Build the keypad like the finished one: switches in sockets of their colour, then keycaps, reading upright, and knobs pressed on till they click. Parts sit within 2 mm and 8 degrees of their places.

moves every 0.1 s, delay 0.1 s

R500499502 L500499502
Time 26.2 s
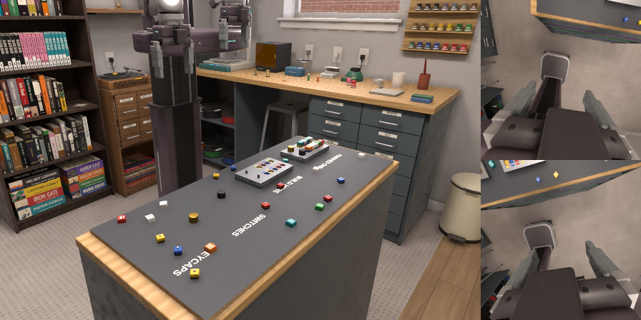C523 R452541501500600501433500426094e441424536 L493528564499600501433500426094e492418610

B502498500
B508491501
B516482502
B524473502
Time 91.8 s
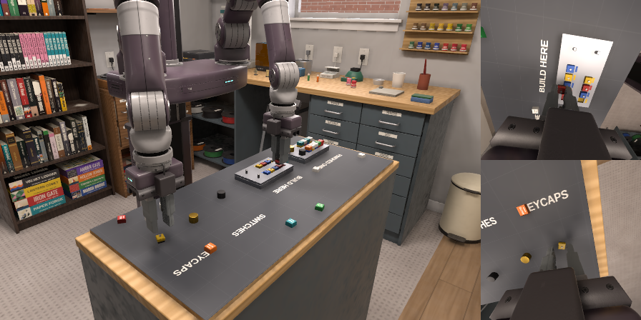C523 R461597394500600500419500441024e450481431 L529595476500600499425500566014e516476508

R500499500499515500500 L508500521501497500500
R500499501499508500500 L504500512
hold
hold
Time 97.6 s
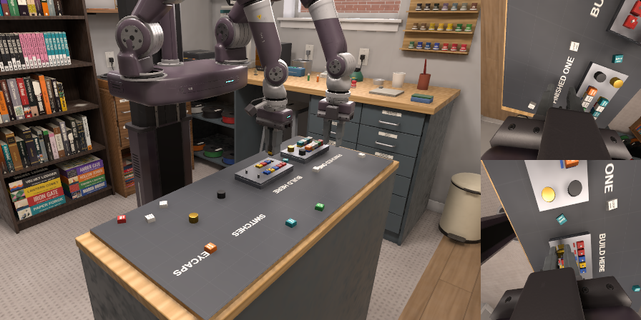C523 R523594488500600500576500435014e493474491 L568592497499600499415500552027e540476524

hold
R499499500
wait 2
L498499499
R498500499
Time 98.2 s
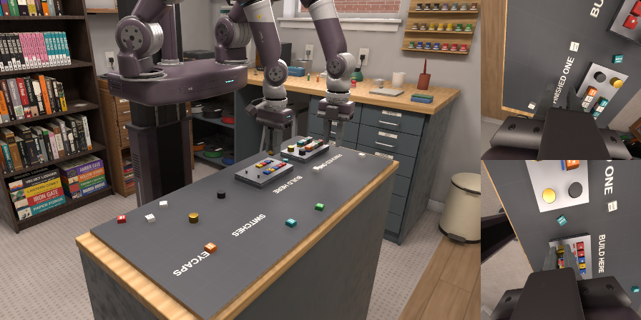C523 R523594488500600500576500435014e493474491 L568592497500600499415500552027e539476524

hold
hold
hold
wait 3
R499501500
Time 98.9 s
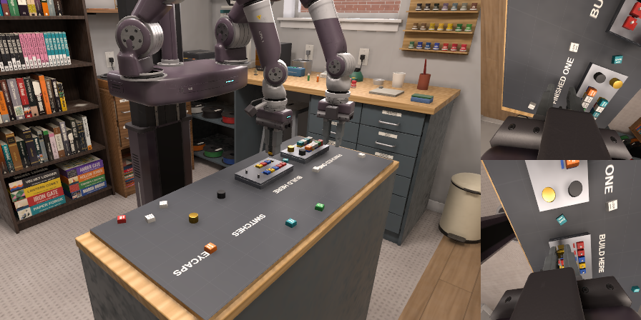C523 R523595488500600500576500435014e493474491 L568592496500600499415500552027e539476524

R499503500
R499507500
R499510500
R499510500
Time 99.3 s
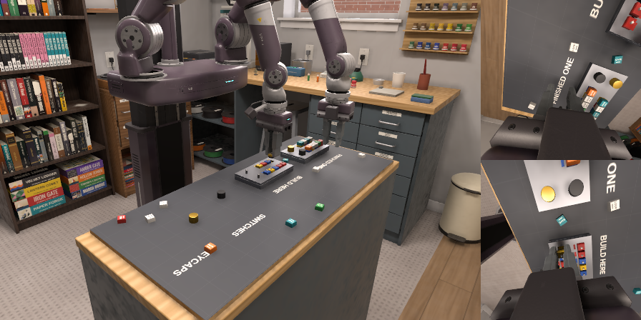C523 R523598488500600500576500435014e494476491 L568592496500600499415500552027e539476524

R499507500
R499505501
R499504501
R499504501
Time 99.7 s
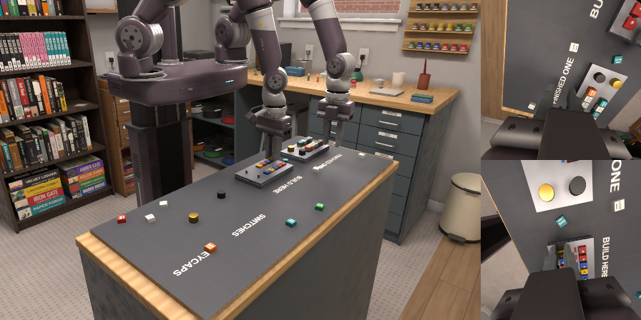C523 R523600488500600500576500435014e495478491 L568592496500600499415500552027e539476524

hold
hold
hold
R500500501500500500513
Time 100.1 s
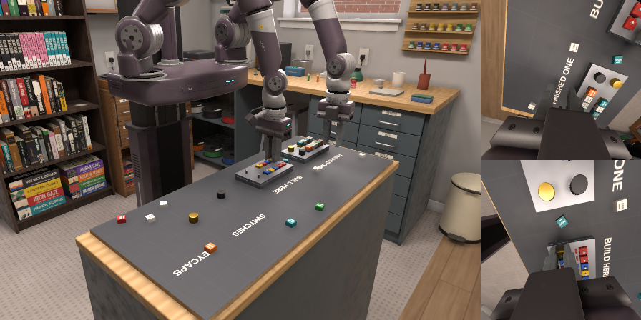C523 R523601488500600500576500435014e495479491 L568592496500600499415500552027e539476524

hold
hold
hold
R498498500
R498496500
